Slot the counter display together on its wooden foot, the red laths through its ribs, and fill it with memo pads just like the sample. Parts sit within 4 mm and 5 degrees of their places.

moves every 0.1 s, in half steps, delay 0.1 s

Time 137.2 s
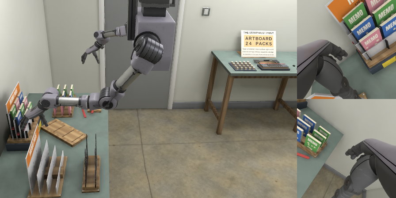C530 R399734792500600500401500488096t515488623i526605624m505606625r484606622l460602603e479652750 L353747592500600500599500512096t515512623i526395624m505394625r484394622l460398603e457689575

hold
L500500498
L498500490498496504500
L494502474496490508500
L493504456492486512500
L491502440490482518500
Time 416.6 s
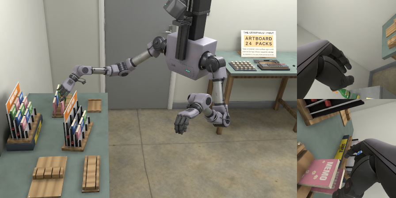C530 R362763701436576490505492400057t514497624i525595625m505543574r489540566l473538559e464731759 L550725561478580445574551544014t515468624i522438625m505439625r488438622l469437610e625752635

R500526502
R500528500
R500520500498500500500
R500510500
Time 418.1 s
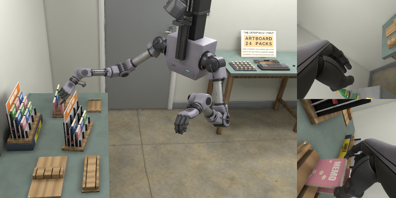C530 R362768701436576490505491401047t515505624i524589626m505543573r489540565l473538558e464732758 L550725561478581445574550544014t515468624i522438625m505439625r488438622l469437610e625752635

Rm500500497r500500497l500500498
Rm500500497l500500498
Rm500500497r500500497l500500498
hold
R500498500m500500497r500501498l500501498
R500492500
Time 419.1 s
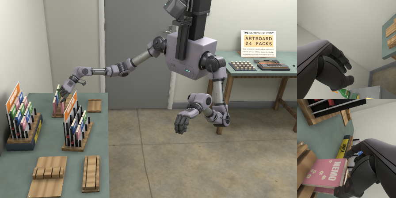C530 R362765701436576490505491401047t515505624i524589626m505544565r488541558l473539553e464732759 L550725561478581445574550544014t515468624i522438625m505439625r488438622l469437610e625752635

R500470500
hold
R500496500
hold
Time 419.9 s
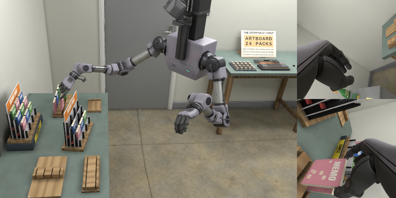C530 R363757701436576490505491401047t515505624i524589626m505544564r488542558l472539552e463731762 L550725561478580445574551544014t515468624i522438625m505439625r488438622l469437610e625752635

R572438491498508500500
R585430485498508500500
R588432479498508500500
R592436470498508500500
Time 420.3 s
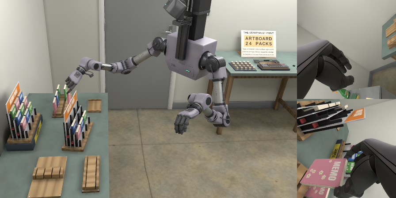C530 R377745699436576493499490400047t515505624i524589626m505544564r488542558l472539552e468733773 L550725561478581445574550544014t515468624i522438625m505439625r488438622l469437610e625752635

R591444462500508498500
R591448447500508498500
R583458436500506500500
R571472420500506500500
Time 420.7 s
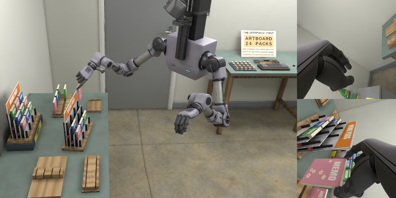C530 R397732691435576497493490401047t515505624i524589626m505544564r488542558l472539552e473739769 L550725561478581445574550544014t515468624i522438625m505439625r488438622l469437610e625752635

R555488405500506498500
R533506394
R511520392502502498500
R489532413
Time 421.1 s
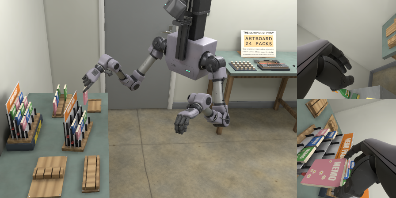C530 R409730672436577499489489401047t515505624i524589626m505544564r488542558l472539552e485748734 L550725561478580445574550544014t515468624i522438625m505439625r488438622l469437610e625753635

R474538435502500500500
R471532465
R478522486
R488510496
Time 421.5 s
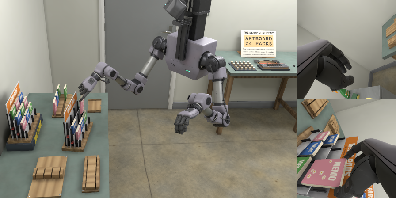C530 R405737658436577500489491401047t515505624i524589626m505544564r488542558l472539552e489746719 L550725561478580445574550544014t515468624i522438625m505439625r488438622l469437610e625752635

R496504499
hold
hold
R498508500502500502500
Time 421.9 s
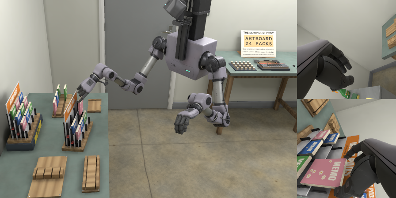C530 R403738658436577500489491401047t515505624i524589626m505544564r488542558l472539552e489746720 L550725561478581445574550544014t515468624i522438625m505439625r488438622l469437610e625752635

R498518498
R500526498500500502500
R500530500
R500528500
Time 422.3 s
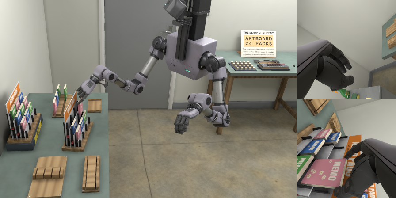C530 R403741657435576500489491401047t515505624i524589626m505544564r488542558l472539552e490747721 L550725561478581445574550544014t515468624i522438625m505439625r488438622l469437610e625752635

R500522500
R500512500
R500504500
hold
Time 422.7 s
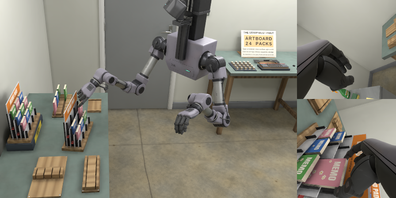C530 R403746658435576500489491401047t515505624i524589626m505544564r488542558l472539552e492748722 L550725561478581445574550544014t515468624i522438625m505439625r488438622l469437610e625752635

hold
R500512500
R498526500
R498538500
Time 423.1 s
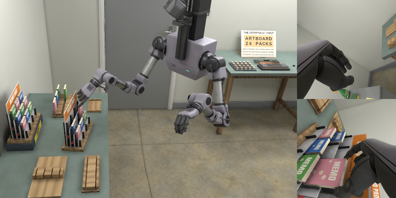C530 R403747658435576500489491401047t515505624i524589626m505544564r488542558l472539552e492749722 L550725561478580445574551544014t515468624i522438625m505439625r488438622l469437610e625752635

R500540500
R500534500
R500522500
hold
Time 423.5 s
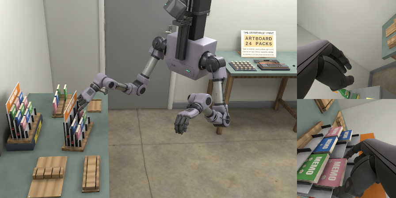C530 R403755658435576500489491401047t515505624i524589626m505544564r488542558l472539552e494751724 L550725561478581445574550544014t515468624i522438625m505439625r488438622l469437610e625752635

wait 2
Rt500506500i500494500r500501500
Rt500502500i500498500r500501500
Rt500499500i500501500r500499500
Rr500499500
Rt500499500i500501500
Ri500501500
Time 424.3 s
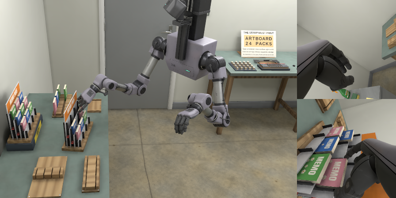C530 R403756658435576500489491401049t514503624i524590626m505544564r488541558l472539552e494751725 L550725561478581445574550544014t515468624i522438625m505439625r488438622l469437610e625752635

Rt500497500i500503500
Ri500503500
Rt501497500m500500502r500500502l500499501
Rt501498500m500499505r500499505l500499504
Ri500501500m500499507r500499506l500498505
Rm500500506r500499505l500499505
Rm500500504r500500503
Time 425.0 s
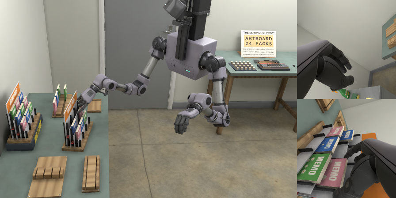C530 R402756658435576500489491401054t515499624i525593626m505543569r489540562l473538556e494751725 L550725561478580445574550544014t515468624i522438625m505439625r488438622l469437610e625752635

Rt500499500m500500503r500500502l500500502
hold
Rr500500501l500500501
hold
R500498500t500499500i500501500
R506490499
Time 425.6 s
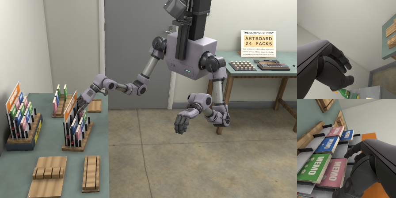C530 R402756658435576500489491401056t515498624i525594626m505543574r489540566l473538559e494751725 L550725561478581445574550544014t515468624i522438625m505439625r488438622l469437610e625752635

R512478500i500501500
R521466507
R529460521
R522468554502496500500
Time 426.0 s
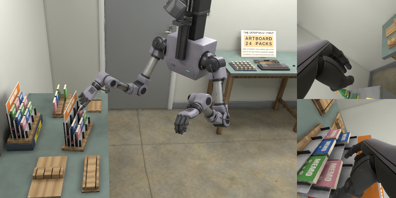C530 R406750659435576500489491401057t514497624i525595626m505543574r489540566l473538559e495751724 L550725561478580445574551544014t515468624i522438625m505439625r488438622l469437610e625752635

R505480586502492502500
R485494609500490502500
R470504617500490500500
R456514617500492498500
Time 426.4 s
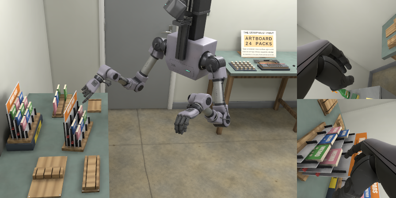C530 R406747677434575497495491401057t514497624i525595626m505543574r489540566l473538559e491753743 L550725561478581445574551544014t515468624i522438625m505439625r488438622l469437610e625752635

R445522609500492498500
R436528599500494500500
R430532596500494500500
R423538593
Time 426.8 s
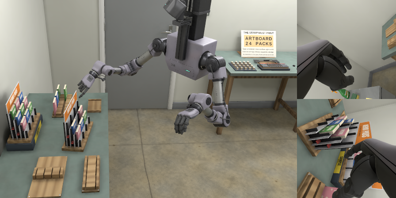C530 R394752700434575494500492400057t514497624i525595626m505543574r489540566l473538559e478739781 L550725561478581445574551544014t515468624i522438625m505439625r488438622l469437610e625752635

R419540591498498498500
R418542582498498498500
R424538575
R440530558
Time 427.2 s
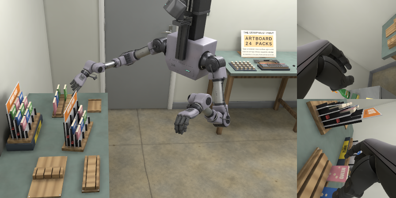C530 R376761719435576492502491400057t514497624i525595626m505543574r489540566l473538559e472724794 L550725561478581445574551544014t515468624i522438625m505439625r488438622l469437610e625752635

R462522539
R483512518
R495504505
hold
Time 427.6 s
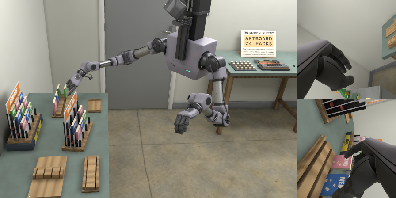C530 R369765726435576492502491400057t514497624i525595626m505543574r489540566l473538559e469722792 L550725561478580445574550544014t515468624i522438625m505439625r488438622l469437610e625752635

hold
L500498500
R500490500e500490500 L500490500e500490500
R500474500e500474500 L500474500e500474500
R500462500e500464498 L500464500e502462502
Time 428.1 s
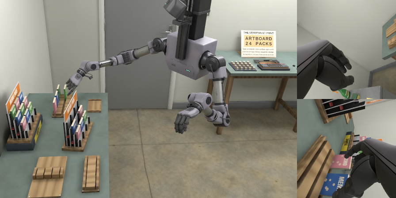C530 R369763726435576492502491400057t514497624i525595626m505543574r489540566l473538559e469722792 L550723561478580445574551544014t515468624i522438625m505439625r488438622l469437610e625752635

R500464500e500464498 L500464500e502462502
R502478500e500476498 L500478500e500476502
hold
R500498500
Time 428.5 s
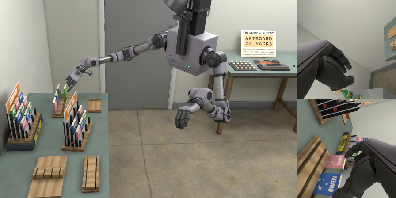C530 R369757726435576492502491400057t514497624i525595626m505543574r489540566l473538559e469715792 L550717561478581445574550544014t515468624i522438625m505439625r488438622l469437610e625744635

hold
hold
hold
R492500513
R483502530
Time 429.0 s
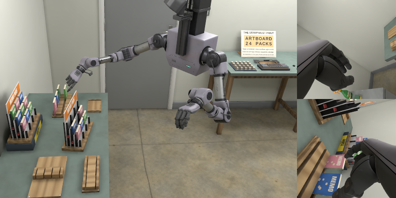C530 R369757726435576492502491400057t514497624i525595626m505543574r489540566l473538559e469714792 L550717561478581445574550544014t515468624i522438625m505439625r488438622l469437610e625744635

R472506552500498500500
R461510569500496498500
R455514578502496498500
R458520572502496500500
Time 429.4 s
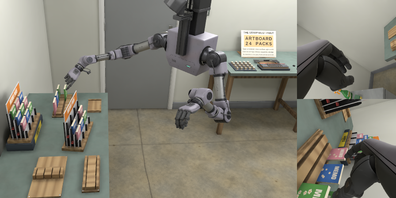C530 R363758737436576491503491400057t514497624i525595626m505543574r489540566l473538559e466710792 L550717561478581445574550544014t515468624i522438625m505439625r488438622l469437610e625744635

R469520554
R481516533500498500500
R491510517
hold
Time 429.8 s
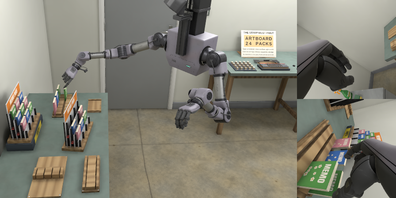C530 R356762749436576490506491401057t514497624i525595626m505543574r489540566l473538559e462708786 L550717561478580445574550544014t515468624i522438625m505439625r488438622l469437610e625744635

hold
hold
R498516500
R498530502
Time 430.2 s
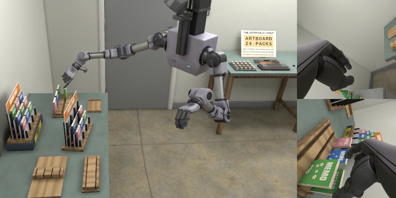C530 R356763749436576490506492401057t514497624i525595626m505543574r489540566l473538559e462708785 L550717561478581445574550544014t515468624i522438625m505439625r488438622l469437610e625744635

R498530502
R500520500
R500510500
hold
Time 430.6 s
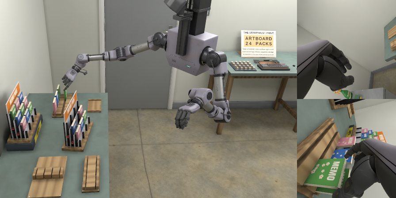C530 R356768749436576490506491401057t514497624i525595626m505543574r489540566l473538559e460710781 L550717561478580445574550544014t515468624i522438625m505439625r488438622l469437610e625744635

hold
Rt501502500i500498500
Rt501505500i500495500
Rt500505500
Rt500505500i500495500
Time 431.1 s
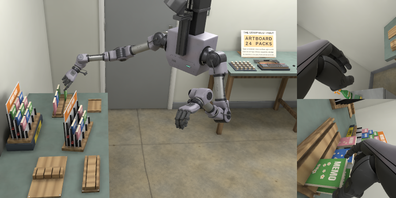C530 R356769750436576490506492401054t515499624i525593626m505543574r489540566l473538559e460710781 L550717561478581445574550544014t515468624i522438625m505439625r488438622l469437610e625744635

Rt500505500i500495500
Rt500505500i500495500
Rt500503500i500497500
Rt500507500i499493500m500500497r500500498l500500498
Rr500500497
Rt500509500i499492500m500500497l500500497
Rm500500497r500500497
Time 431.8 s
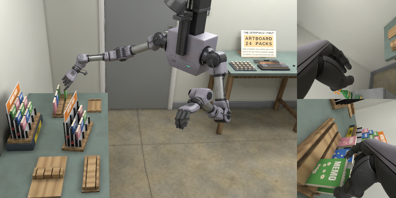C530 R356769750436576490506492401047t515504624i524588625m505543572r489540564l473538558e460710781 L550717561478581445574550544014t515468624i522438625m505439625r488438622l469437610e625744635

Rm500500497r500500497l500500498
Rm500500497l500500498
Rm500500497r500500497l500500498
R500494500
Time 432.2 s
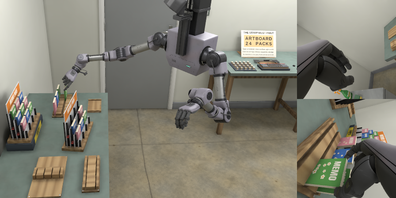C530 R356769750436576490506492401047t514504624i524588625m505543568r489540560l473538555e460710781 L550717561478581445574550544014t515468624i522438625m505439625r488438622l469437610e625744635

R500486500t501508500m500501497r500501498l500501498
R500474500
R500466500
R500462502r500501499l500501499
